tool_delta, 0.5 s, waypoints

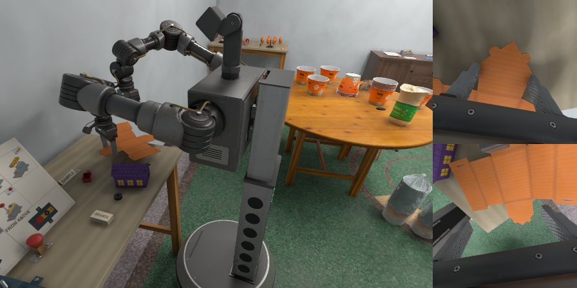R -363 522 1037, 13 98 -12, -73 18 66, 110. L -460 645 940, 0 100 0, -74 0 67, 77. Base. Camera 712, 2 54 84, 100 -4 0

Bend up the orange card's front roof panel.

R507429586471501500500 L500500499500500500497 B500500500
